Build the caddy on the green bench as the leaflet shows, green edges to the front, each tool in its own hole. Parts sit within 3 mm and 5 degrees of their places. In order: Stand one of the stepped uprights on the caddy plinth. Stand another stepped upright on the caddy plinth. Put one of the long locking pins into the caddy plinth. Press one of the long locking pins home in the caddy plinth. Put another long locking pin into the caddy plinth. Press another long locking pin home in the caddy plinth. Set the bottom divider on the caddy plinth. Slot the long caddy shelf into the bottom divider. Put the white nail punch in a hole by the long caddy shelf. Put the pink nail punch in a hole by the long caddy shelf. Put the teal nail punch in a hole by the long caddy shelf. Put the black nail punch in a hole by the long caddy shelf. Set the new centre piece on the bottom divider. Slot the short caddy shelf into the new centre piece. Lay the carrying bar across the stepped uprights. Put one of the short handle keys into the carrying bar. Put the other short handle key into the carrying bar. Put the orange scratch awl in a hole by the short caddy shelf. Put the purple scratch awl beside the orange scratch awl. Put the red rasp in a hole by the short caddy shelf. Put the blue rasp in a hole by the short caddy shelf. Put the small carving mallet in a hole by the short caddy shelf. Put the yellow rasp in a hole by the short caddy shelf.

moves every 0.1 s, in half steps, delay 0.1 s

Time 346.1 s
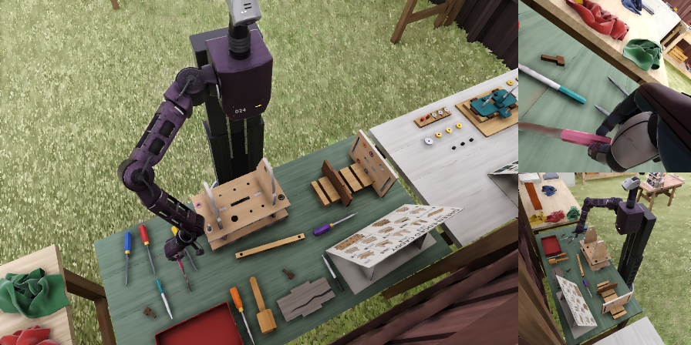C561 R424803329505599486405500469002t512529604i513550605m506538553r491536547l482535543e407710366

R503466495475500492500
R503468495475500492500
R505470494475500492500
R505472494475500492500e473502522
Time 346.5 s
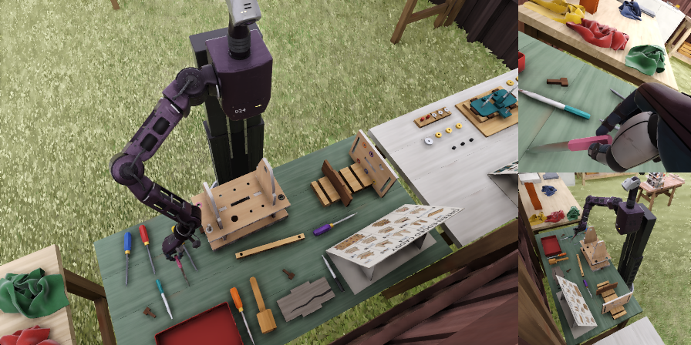C561 R424797327510595469405500469002t512529604i513550605m506538553r491536547l482535543e401709370

R504474496475500492500e467518535
R503474495475500492500e462526544
R503474495475500492500e467528544
R503474495475500492500e472526542
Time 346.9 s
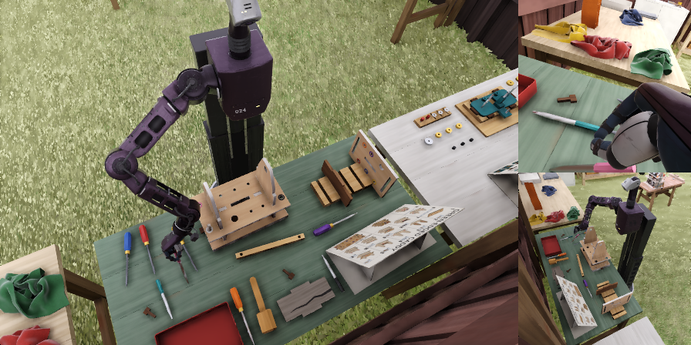C561 R425792325515587454405500469000t513535602i514544603m506538552r491536547l482535543e395713377

R505474494475500492500t499498502i499502502m499499510r500498509l501498507e475526541
R501506503505500503500t500499502e504494491
Rt500500502i500500502m500500508
Rt500503500i500497500
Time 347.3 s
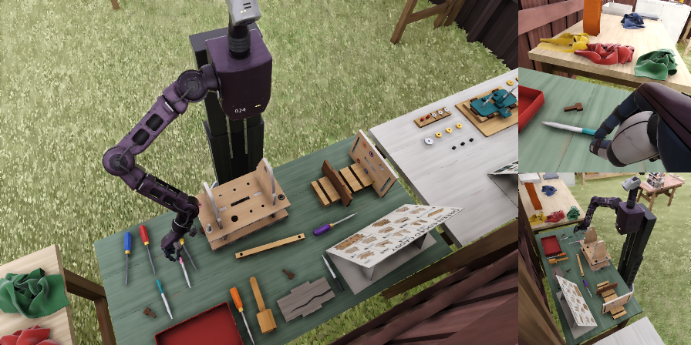C561 R425791325515586451405499469000t513533605i514546606m505537562r491534555l482533549e394714378

Rt500502500
Rt500506498i501494498m500500499r500500499
R496500507503500499500t501510496i502490496m500500497r500500497l500500498
R484508519511504501500t501511496i502490496
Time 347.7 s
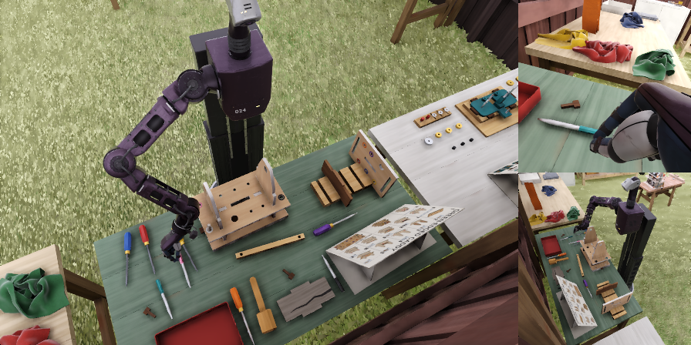C561 R424791326515587453405500469000t512536604i514544605m505537561r491534554l482533548e394714378

R468516533521508504500m500500497
R451524549529512505500m500500497r500500498l501500498
R441528560533514505500r500500498
R437530567536516504500m500500497r500500498l500500498
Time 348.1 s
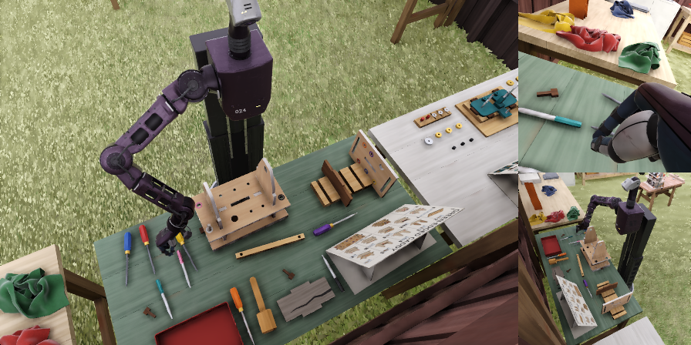C561 R415796334510594467403502476000t512536604i515544605m505537558r491534552l483533546e391712381

R437528572536518504500m500500498
R440526575536520504500t501505498i500495498m500500501r500500501l500500501
R440526580536522504500t501495500i499504500m500500505l500500502e487488513
R444526581533522505500t500485500i498514500m500500506r500500502l500500503
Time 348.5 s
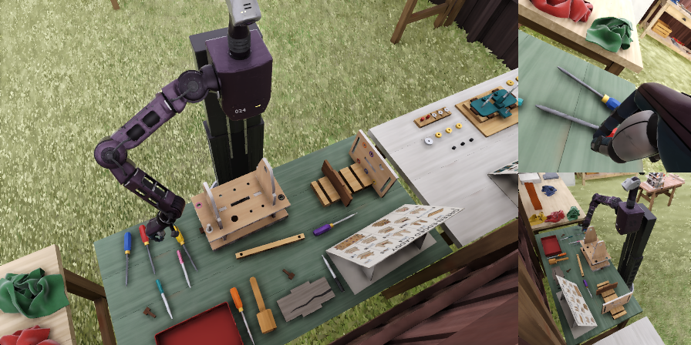C561 R403802350505599490401504490000t512535604i514545605m505537558r491534552l482533547e387710385

R445526584531524504500t500491500i499508500r500500502
R445524589530524504500t500489500i499510500
R445522591530526504500r500500502l500500501
R451522594530528504500
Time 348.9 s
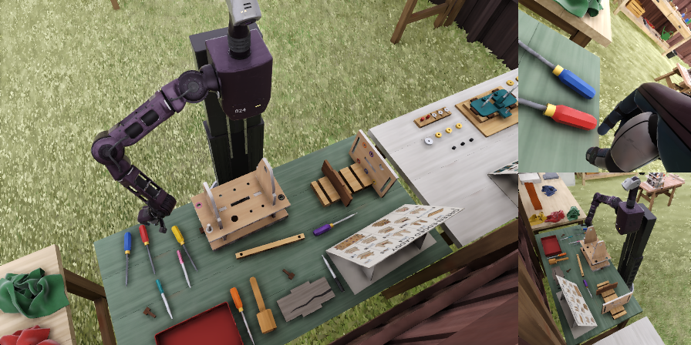C561 R390808371502599513400501510013t513521604i513557605m506537562r491534554l482533549e385709388

R454520591528528503500i500502500
R463518578521524502500r500500501l501500501
R474512556515516501500
R489506530508508502500
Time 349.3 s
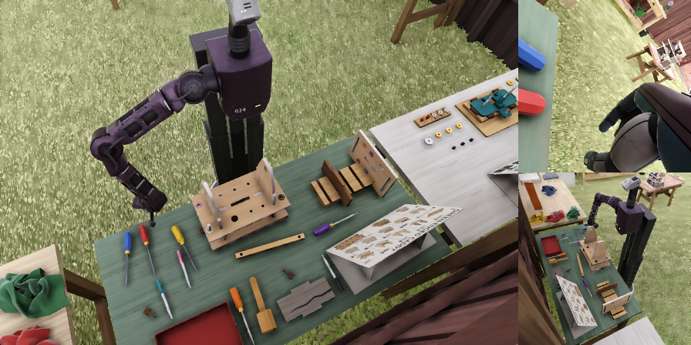C561 R383811385504597525403498524015t513520604i513558605m506537562r492534555l482533550e383710391

R497500510
hold
R503498499500500500500
hold
B499499504
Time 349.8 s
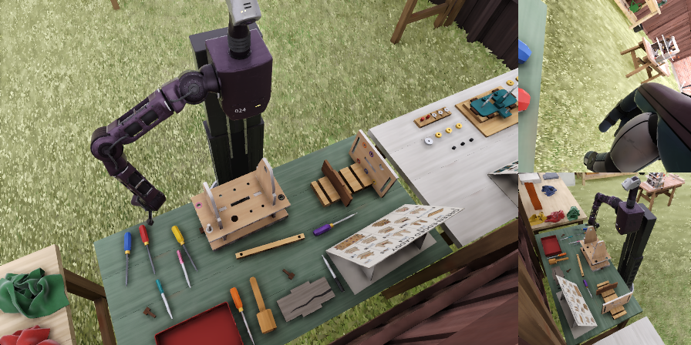C561 R383811385504597526403497525015t513520604i513558605m506537562r492534556l482533550e383710391

B498497514
B497495527
B495493539
B493491550
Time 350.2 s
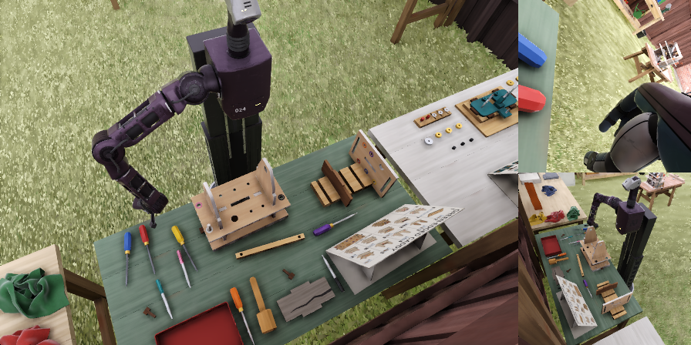C561 R386811379502597526402497517015t513520604i513558605m506537562r492534556l482533550e386710385

B492488559
B492487566
B491486572
B491485576
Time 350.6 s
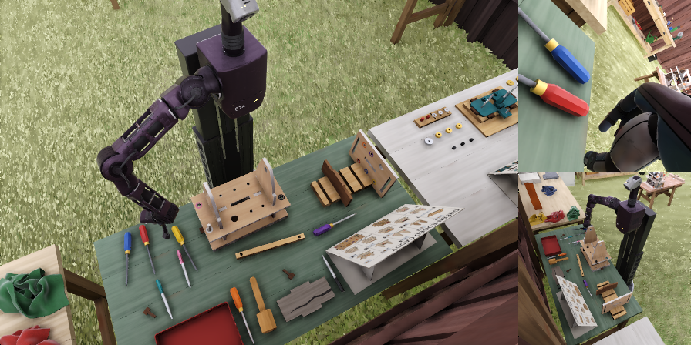C561 R397811364497597526400497498015t513520604i513558605m506537562r492534556l482533550e396710369

B490485577
B491485575
B491486573
B492487566
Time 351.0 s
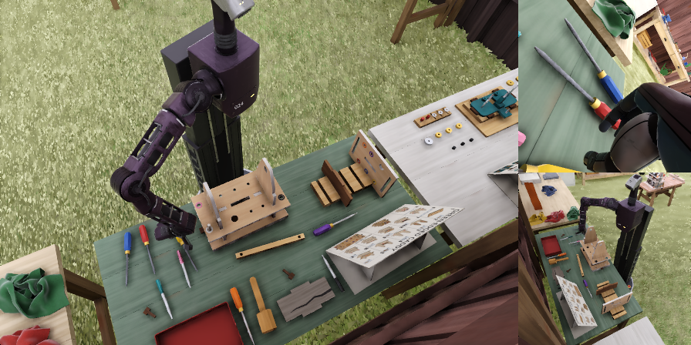C561 R413811349491597525403497475015t513520604i513558605m506537562r492534556l482533550e411710354

B492489559
B493490549
B495493538
B497495526
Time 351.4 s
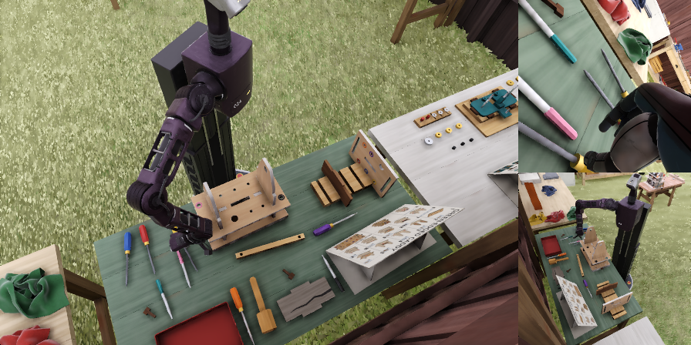C561 R426811341488597523408497461015t513520604i513558605m506537562r492534556l482533550e422710346

B498498514
hold
hold
hold
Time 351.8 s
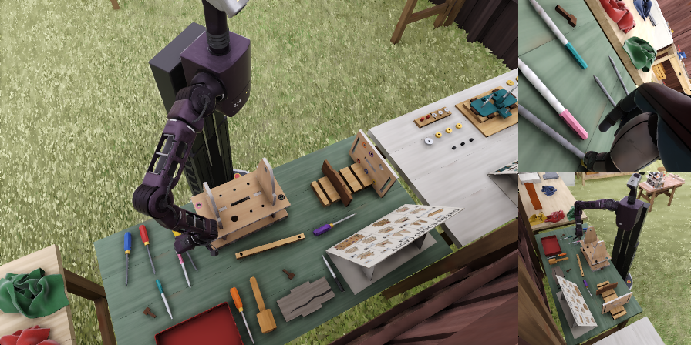C561 R428811341487597523409497459015t513520604i513558605m506537562r492534556l482533550e425710345

hold
R499502497
R492514489t500503500i500497500
R484528479t501507499i501493499m500500498r500500498l500500498
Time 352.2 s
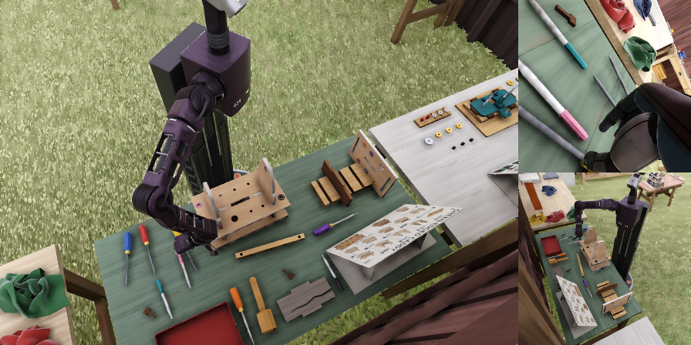C561 R428812339487597523409497459014t513521604i513558605m506537562r492534556l482533550e425710345

R476540468t500501500i500499500m500499500r500501500l500499500
R475544465t500505499i500495499m500500499r500500499l500500499
R480540472t500499500i499500500m500500501r500500501l500500501
R487536482t500504499i500495499m500500499r500500499l500500499
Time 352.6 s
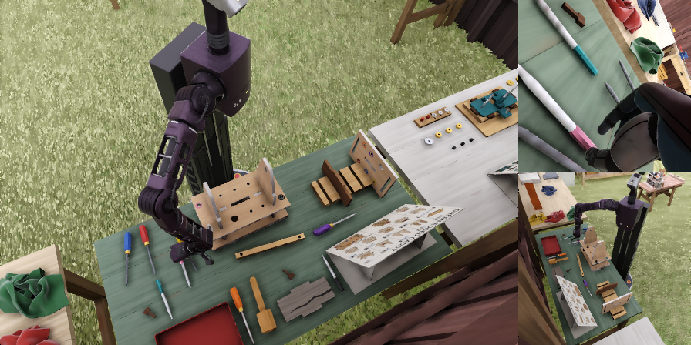C561 R423820333487596523409498459007t513525603i513553604m506537561r492534555l482533549e428716346

R495530493t500497501i500503501m500500501r500500501l500500501
R498526499
R502516501
hold
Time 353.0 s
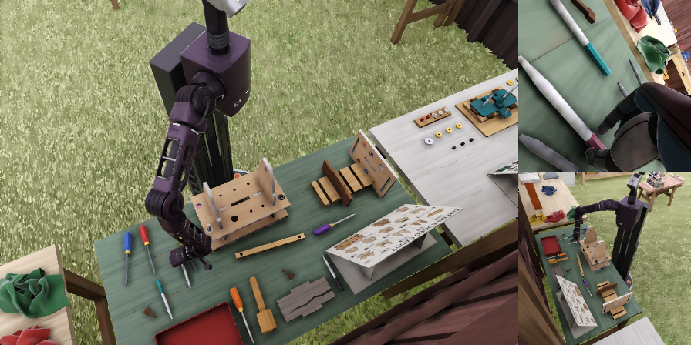C561 R422826332487597523409497459011t513523604i513556605m506537562r492534556l482533550e430721347

hold
hold
R501502503
hold
R502498501
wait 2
R501500503
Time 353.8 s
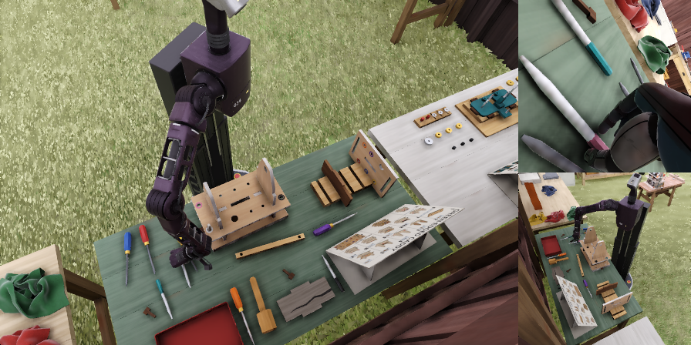C561 R422826332487597523409498459011t513522604i513556605m506537562r492534556l482533550e430721347

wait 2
Rt500503500i500496500
Rt500505500i500495500
Ri500494500
Rt500505500i501494500
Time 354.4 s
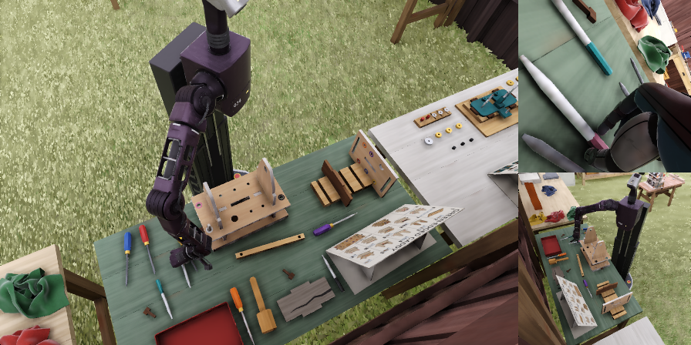C561 R422826332487597523409498459006t513525604i513552606m506537562r492534556l482533550e430721347

Rt500505500i501494500
Rt500501500
Rt501506498i501494497r500500499l500500499
Rt502512496i502489495m500500497r500500497l500500498
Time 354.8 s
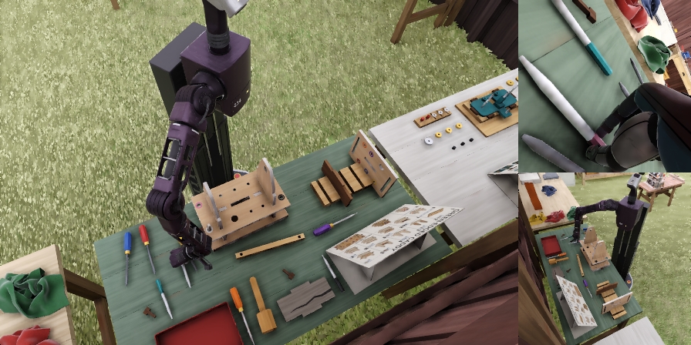C561 R422826332487597523409497459004t512526605i513548606m506537562r492534556l482533550e430721347

Rt502517494i502486494l501500498
Rl501501498
Rt502512496i502490496m500500497r500500498l501501498
Rt501506498i501494498r500500498
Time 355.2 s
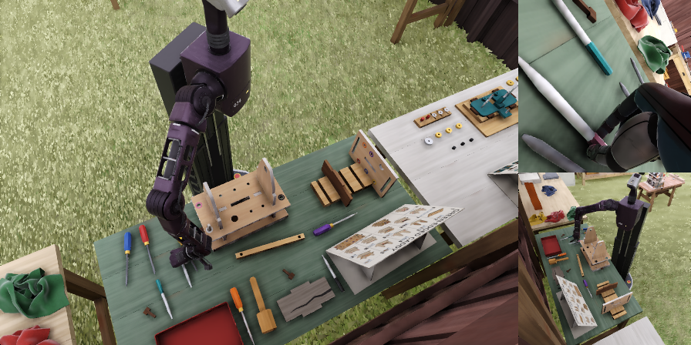C561 R422826332487597523409498459002t512528604i513548605m506537559r492534553l482533548e430721347

Rm500500497r500500498l500500498
Rm500500497r500500498l500500498
hold
hold
R501496485
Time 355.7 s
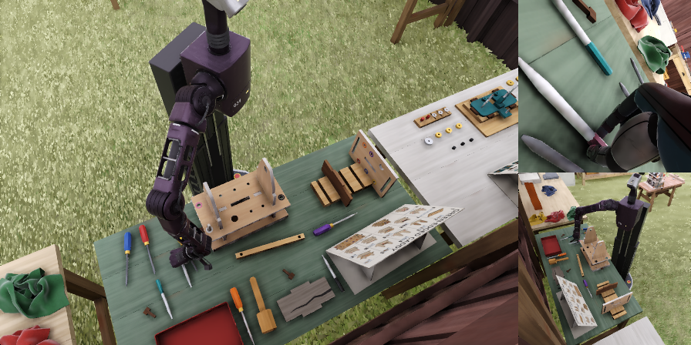C561 R422826332487597523409497459003t512527604i513548605m506537555r492534550l482534545e430721347

R497492465t502507498r500501499l500501499
R496494449
R496496442
R496500445
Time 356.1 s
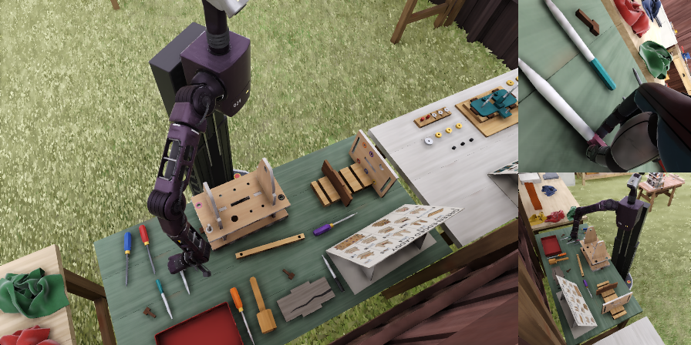C561 R421825323487596523409498459003t513527604i513548605m506537555r492535549l482535544e432722348

R496502455t501509498i501492498r500501499
R499502475t501511497i501491497m500501499
Rt501512497i502489496l500500499
Rt501513496i502487495m500501499r499501499
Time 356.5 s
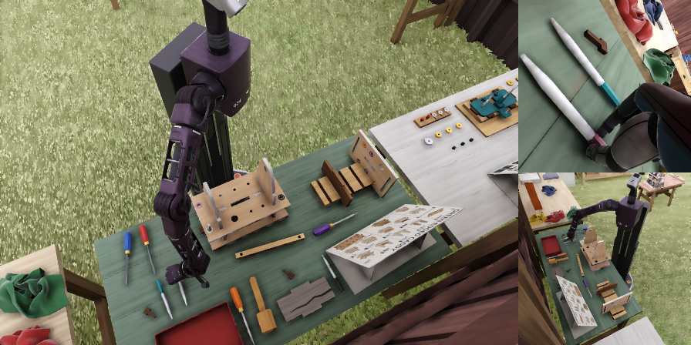C561 R420826316487596523409498459003t513528604i513548606m506538554r492535548l482535544e434725348

Rt502514495i503486494m500500499
R499498502t502515495i503485494
hold
hold
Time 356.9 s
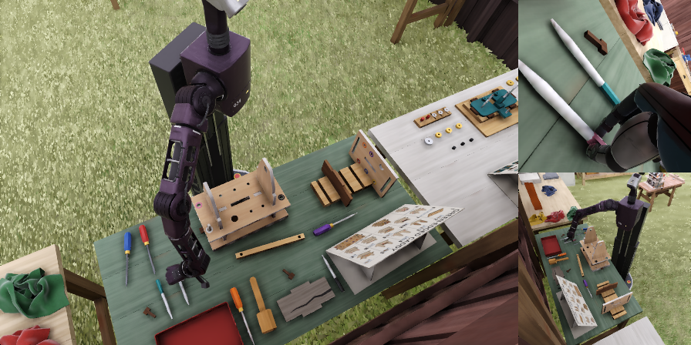C561 R420826316487597523409497459002t513528604i515548606m506538553r491536547l482535543e434725348

Rr500500499
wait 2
R499500502t501508498i500492497
Rt500501500i500499500
Rt500498500i500502500
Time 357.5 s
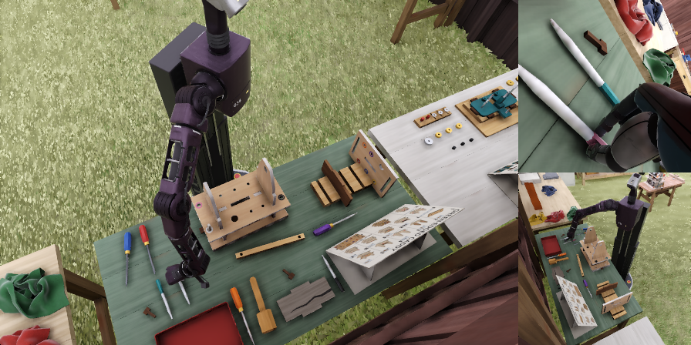C561 R420826316487597523409497459003t513527605i515548606m506538553r491536547l482535543e434725348

Rt500496500i500505500
Rt500490500i500513500m500499502r500500501l500500501
Rt500488499i498516499m500500505r500499503l501498502
Rt500488499i498514499m500500505r501497504l501498504
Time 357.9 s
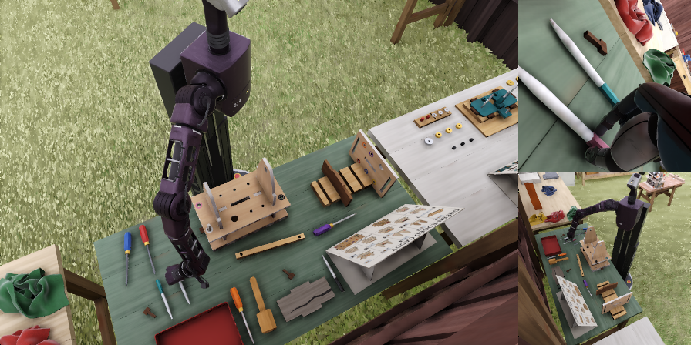C561 R420826316487597523409497459013t512521605i515556606m506537554r491536548l481535543e434725348

Rt501491499i498506499m500500505r500499505l500499503
Ri499499500m499499504l500500502
Rt500501501i499496501m499499504r500500503l500500501
Rt500504501i500497501r500500502l500500501
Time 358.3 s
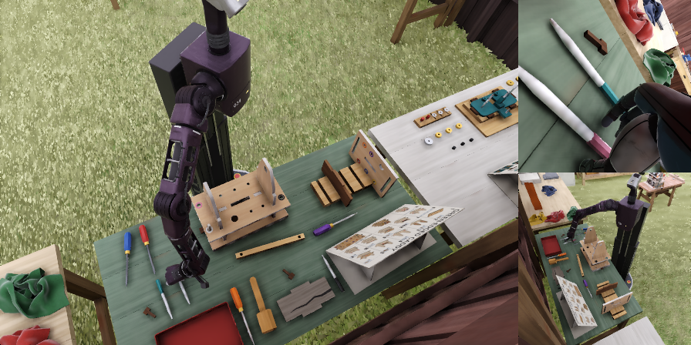C561 R420826316487597523409497459027t513511603i513564605m505536561r491534553l482533547e434725348

Rt500505501r500500502l500500501
Rt500505500l501500501
Rt500504500l501500501
R501488503l500500501
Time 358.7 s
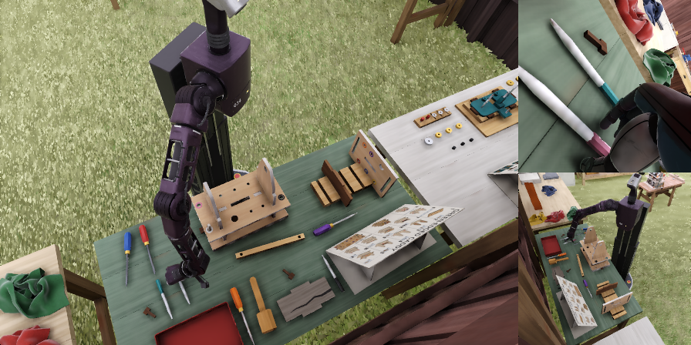C561 R420826316487597523409498459022t512515605i513562606m505536562r492534555l482533548e434725348

R501468507l500500502
R503448521t500502500
R504438542t500501500
R504442554
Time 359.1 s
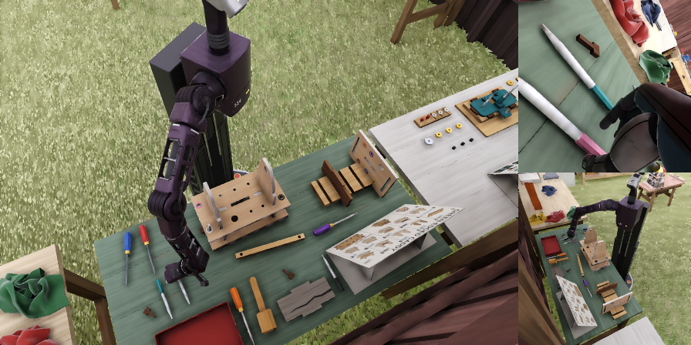C561 R420819319487597522409497459019t513517604i513562606m505536562r492534555l482533550e428716346

R504452551
R503468535t500499500
R502486519
R502496505
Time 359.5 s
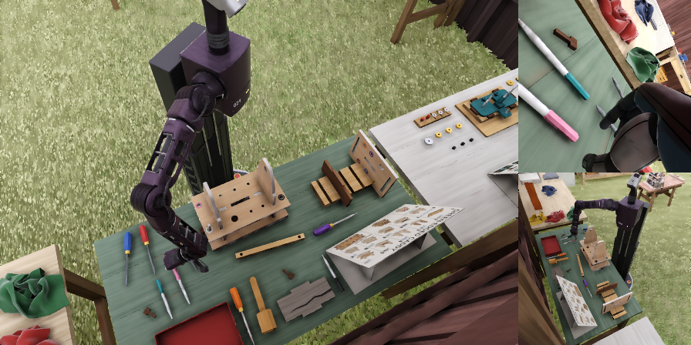C561 R421810327487597522409497459019t513517605i513562606m505536562r492534555l482533550e423709345

hold
hold
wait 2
R503500504
hold
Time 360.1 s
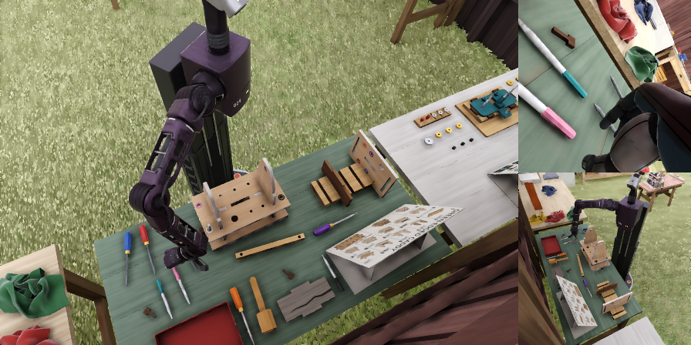C561 R421811327487597523409497459020t512517605i513562606m505536562r492534555l482533550e423709345

hold
hold
B498498500
B494493499
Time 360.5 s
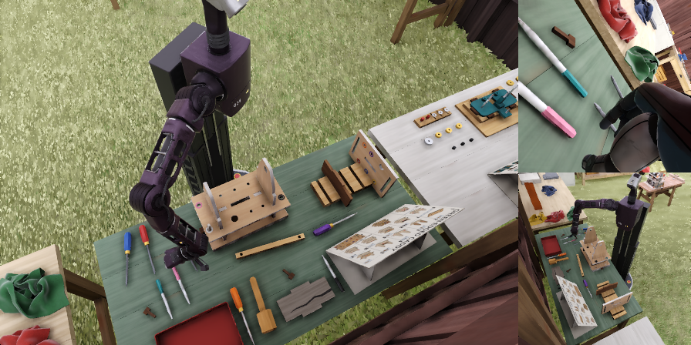C561 R420810327487597523409497459020t512517605i513562606m505536562r492534555l482533550e422709345

B487486498
B480478497
B473471496
B467465495
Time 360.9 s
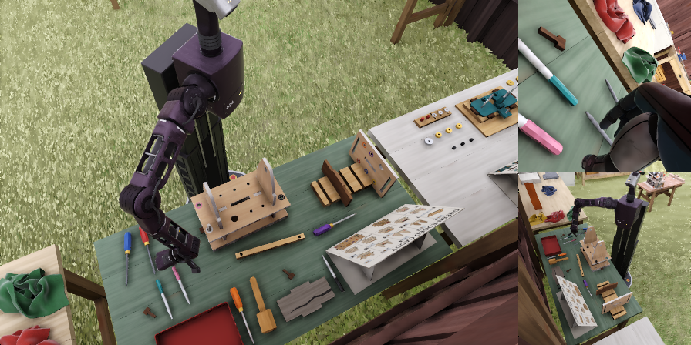C561 R405811324487596523409497460020t512517605i513562606m505536562r492534555l482533550e410709342

B462460495
B459455495
B456452494
B454451493
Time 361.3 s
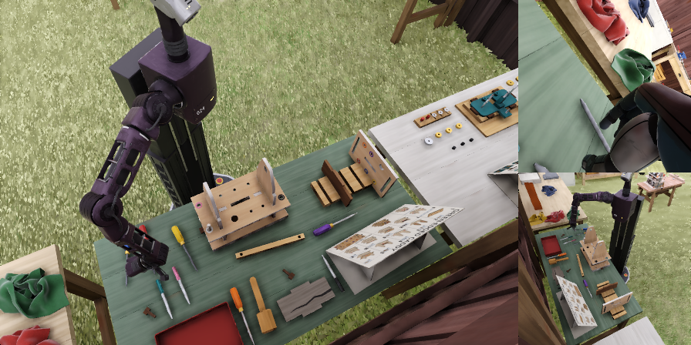C561 R381811319487597523408497461020t512517605i513562606m505536562r492534555l482533550e383709336

B453451493
B454451494
B456453494
B459455494
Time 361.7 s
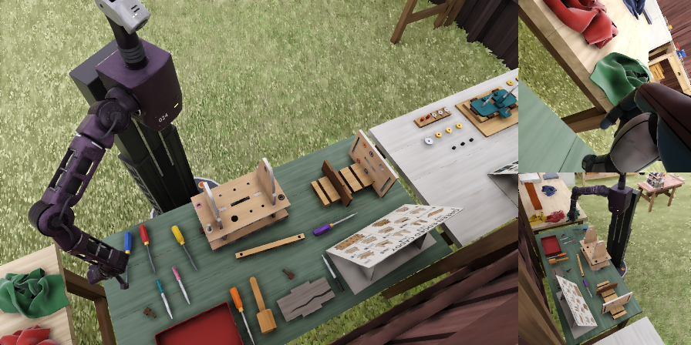C561 R346811312488597523407498463020t512517605i513562606m505536562r492534555l482533550e353709331

B463460494
B467465495
B473471496
B480478498
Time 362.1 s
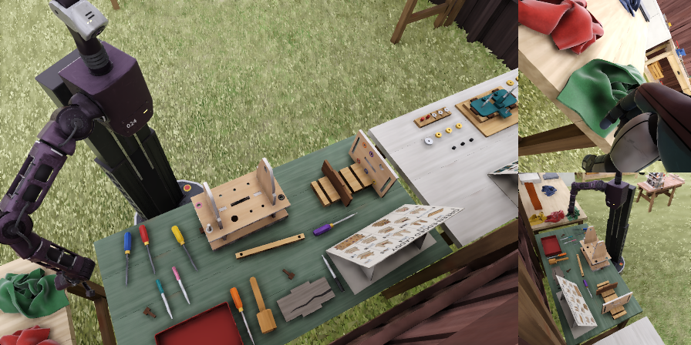C561 R327811309489597523407498464020t512517605i513562606m505536562r492534555l482533550e330709327

B486485498
B493493499
hold
hold
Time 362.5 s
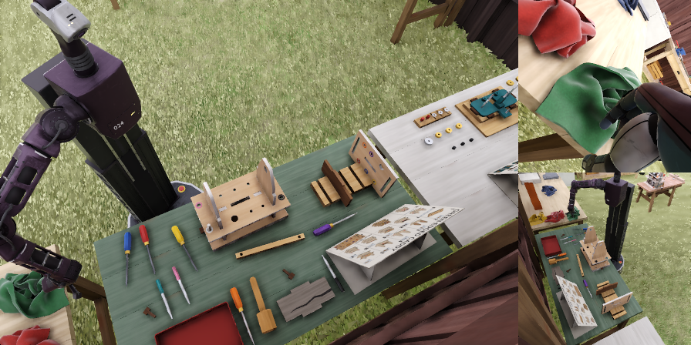C561 R321811308489597523407498464020t512517605i513562606m505536562r492534555l482533550e324709326

hold
hold
hold
hold
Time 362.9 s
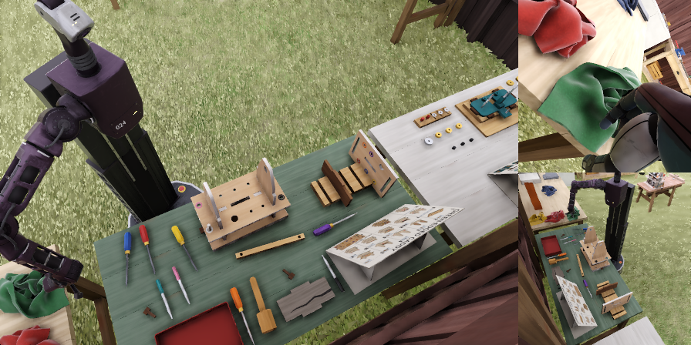C561 R322811308489597523407498464020t512517605i513562606m505536562r492534555l482533550e325709326

hold
R510498494500490500500
R517500484498478499500
R525502477498468499500
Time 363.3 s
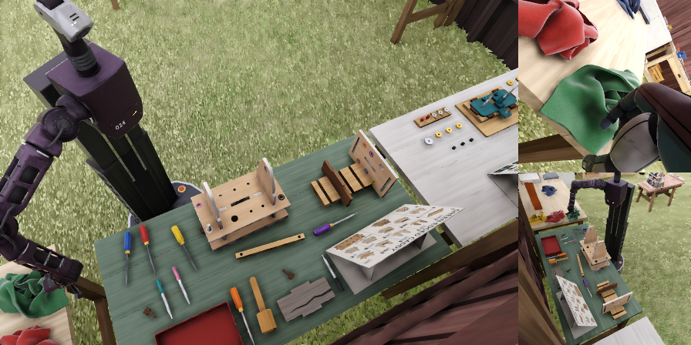C561 R323811306487597522409498458020t512517605i513562606m505536562r492534555l482533550e325709326

R529502474496462498500
R532500471496460498500
R534500472496460498500
R536500473496460498500
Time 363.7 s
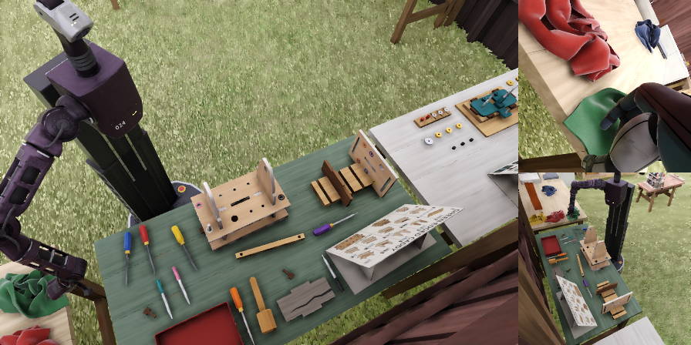C561 R330811300482597516426497433020t512517605i513562606m505536562r492534555l482533550e326710325

R538502477496458498500
R540502478496458498500
R542502479496460498500
R543500481497460496500
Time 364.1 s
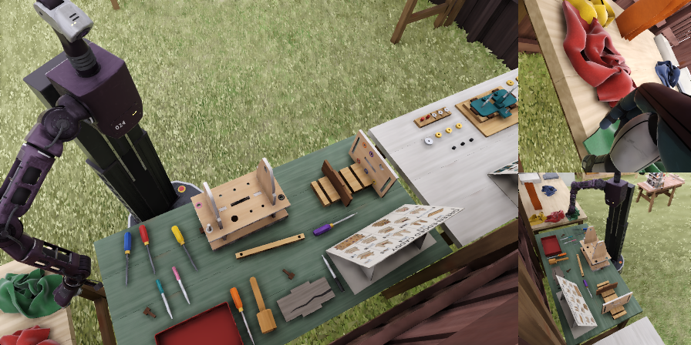C561 R336812295480598509445497417020t512517605i513562606m505536562r492534555l482533550e327711325

R545500482499460497500
R544500484499460497500
R548502484497458496500
R549502487497458496500
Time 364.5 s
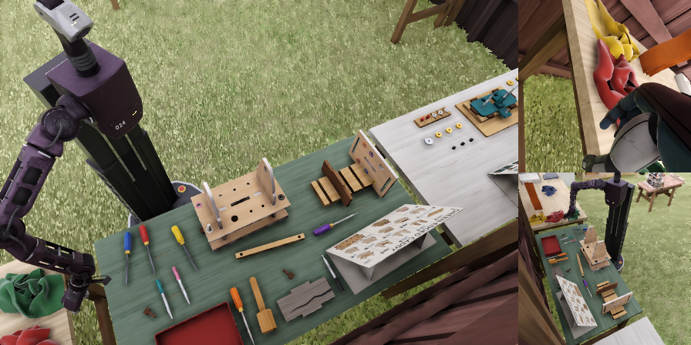C561 R346812291480598502474497404020t512517605i513562606m505536562r492534555l482533550e328712325

R550500489497460496500
R550500494500460496500
R550500494500460496500t500501500i500498500e512500495
R551500496500458496500i500499500
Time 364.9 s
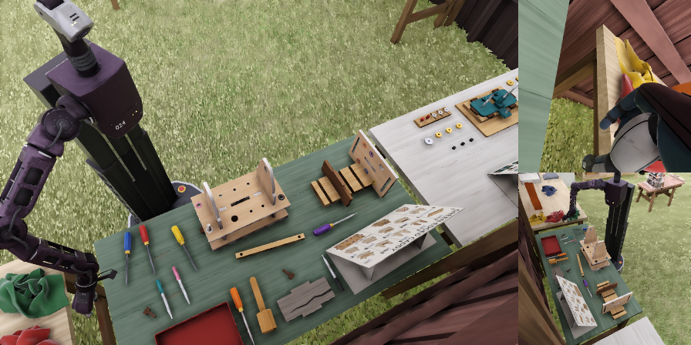C561 R357812289483598497502497400019t513517605i513561606m505536562r492534555l482533550e330712324

R551500496499460497500i500498500
R549500500499460497500t500506499i500494499m500501499l500500499
R550500503500460496500t500502500i500498500m500501500l501500500
R551500505502460496500t500504499i500495499
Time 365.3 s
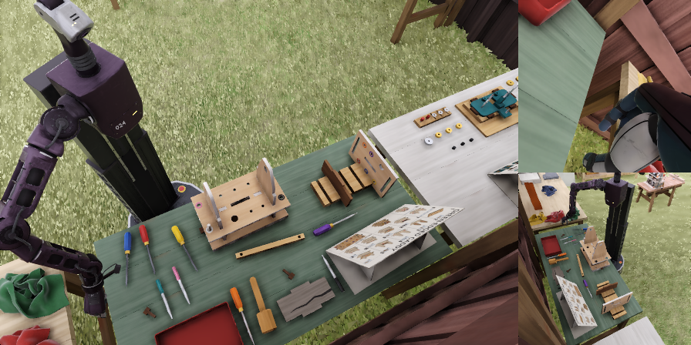C561 R367813288487599492530497405015t513520604i513558605m505537562r492534555l482533550e331712324

R551500505502460496500t500499500i499501500
R550500507500460496500
R550500512500458496500t500499501
R549500513502458496500
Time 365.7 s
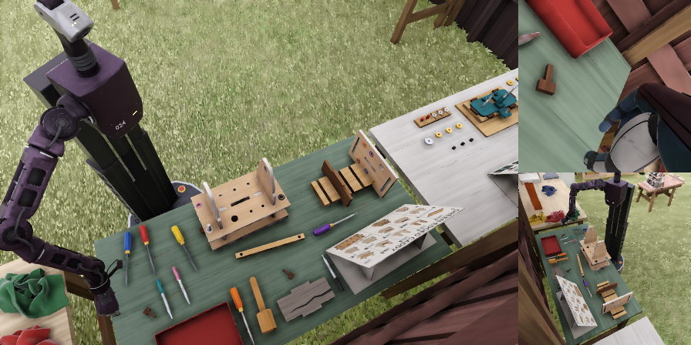C561 R376813289491599490552496415015t513520604i512559605m505537562r492534555l483533550e333713324

R549498513502460496500
R547498514502460496500
R545498518502460496500
R544500520503460499500
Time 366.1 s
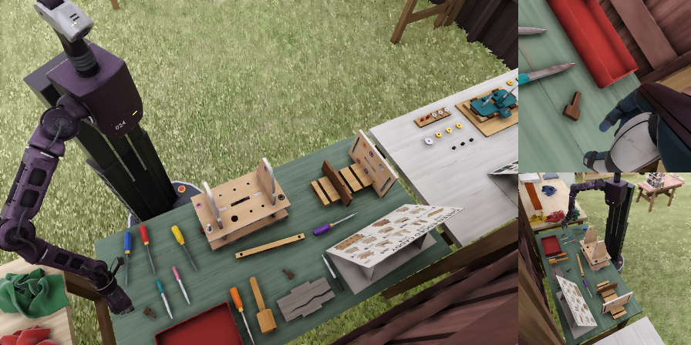C561 R385813292496599490574496433015t513520605i512559605m505537562r492534555l483533550e334714324

R543498521503460499500
R543498521502460496500
R542498523502460496500
R538500526504460497500
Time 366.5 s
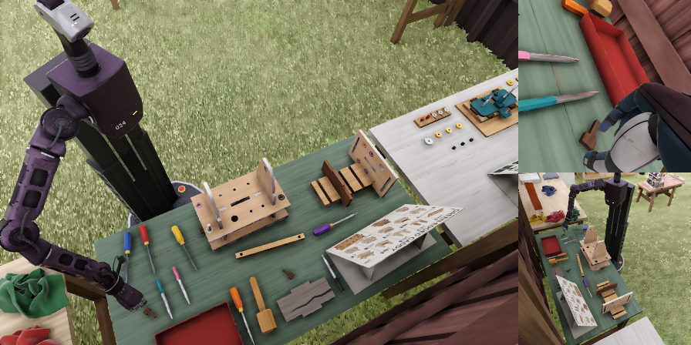C561 R394813296500600490590496456015t513520605i512559605m505537562r492534555l483533550e336716324

R536498527503458499500
R534498526503458499500
R534496526503460499500
R531498527504460500500
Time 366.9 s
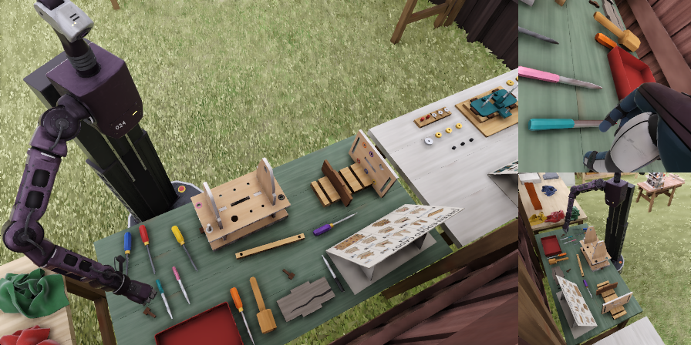C561 R401813301503600493598496483015t513520605i512559605m505537562r492534555l483533550e338719324

R529498528504460500500
R528498530504460500500e512524508
R526496529503460499500e512522508
R523498530503460499500e520518505
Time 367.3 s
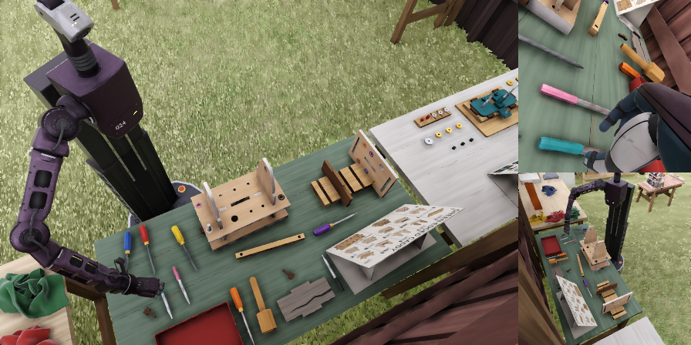C561 R406813306504600497599496511015t513520605i512559605m505537562r492534555l483533550e341722325

R522498527504458500500e525512504
R521498526504460500500
R520496523504460502500
R516496521502466501500
